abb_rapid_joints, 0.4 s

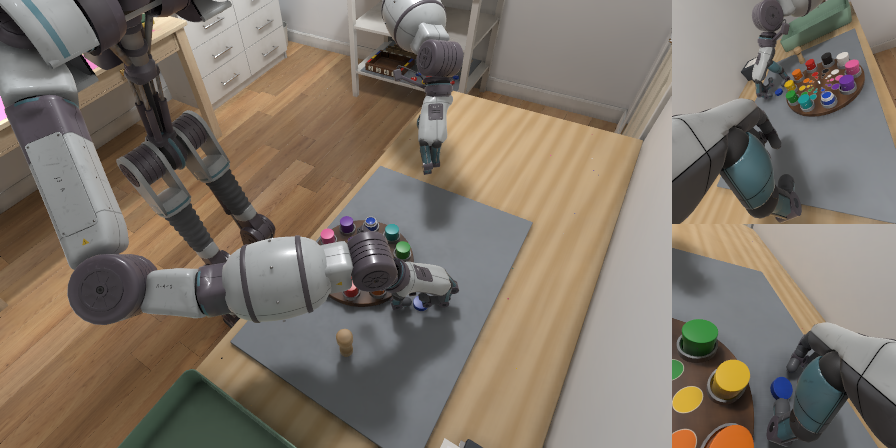R joints 62 29 -61 82 51 -53 5, 774 -38 19, 0 0 -100, 76 65 0, 28, tips 24 24 133, 25 92 135, 9 54 92. L joints 76 68 -81 106 93 -43 -30, 614 285 118, 0 -1 -100, -51 86 -1, 28, tips 25 -25 133, 25 -91 135, 9 -54 93. Torso joints 535. Base. Camera 930 -486 846, -42 50 -76, 82 56 -8
T_ROB_R: MoveAbsJ [61.6,28.8,-61.0,82.4,50.5,-52.7,4.7], vmax, fine, tool0;
T_ROB_R: g_MoveTo 27.9;
T_ROB_R: Set_thumb [24.4,24.4,133.0];
T_ROB_R: Set_index [24.8,91.6,135.2];
T_ROB_R: Set_middle [8.6,53.9,92.5];
T_ROB_L: MoveAbsJ [75.7,67.7,-80.7,106.1,93.4,-42.7,-30.0], vmax, fine, tool0;
T_ROB_L: g_MoveTo 27.8;
T_ROB_L: Set_thumb [24.6,-24.5,132.9];
T_ROB_L: Set_index [24.5,-91.4,135.0];
T_ROB_L: Set_middle [8.7,-54.0,93.0];
Set_torso [535.3];
Set_base [0.0,0.0,0.0];

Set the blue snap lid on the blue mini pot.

T_ROB_R: MoveAbsJ [61.2,28.7,-61.1,82.1,49.9,-52.2,4.8], vmax, fine, tool0;
T_ROB_R: Set_thumb [24.5,24.5,132.9];
T_ROB_R: Set_index [24.5,92.2,135.0];
T_ROB_R: Set_middle [8.6,53.9,92.6];
T_ROB_L: MoveAbsJ [75.7,67.7,-80.7,106.0,93.4,-42.7,-30.1], vmax, fine, tool0;
T_ROB_L: g_MoveTo 28.1;
T_ROB_L: Set_thumb [24.7,-24.1,132.8];
T_ROB_L: Set_index [24.5,-92.0,134.5];
T_ROB_L: Set_middle [8.8,-54.1,92.8];
Set_base [0.0,0.1,0.0];
